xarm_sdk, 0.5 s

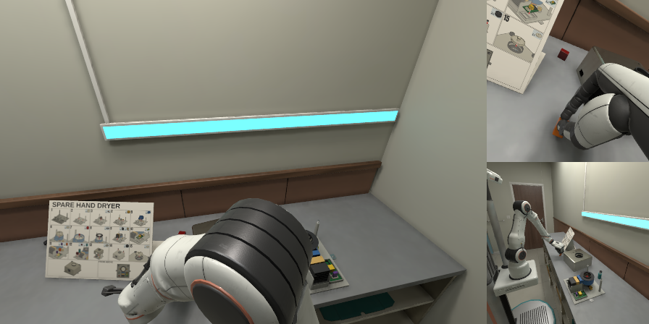R 504 285 45, 13 10 -99, 92 -39 8, 0, tips 23 58 174, 23 80 177, 9 63 97, -14 57 86, -31 57 78. Base. Camera 30 136 776, 86 -21 -47, -24 -97 0
arm.set_servo_cartesian([504.0, 285.3, 45.4, 175.4, -8.1, 67.4])
arm.set_gripper_position(0)
arm.move_thumb(22.7, 58.2, 174.3)
arm.move_index(23.4, 80.0, 177.1)
arm.move_middle(9.2, 62.7, 96.6)
arm.move_ring(-13.6, 57.0, 85.6)
arm.move_little(-30.5, 57.0, 77.6)
base.move(0.0, 0.0, 0.0)

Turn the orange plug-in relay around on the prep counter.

arm.set_servo_cartesian([503.9, 285.3, 44.7, 175.4, -8.1, 67.4])
arm.set_gripper_position(140)
arm.move_thumb(21.5, 37.8, 176.3)
arm.move_index(21.2, 100.7, 178.0)
arm.move_middle(9.2, 62.8, 99.7)
arm.move_ring(-14.5, 57.3, 89.9)
arm.move_little(-30.2, 56.3, 79.9)
base.move(0.2, 0.0, 0.0)
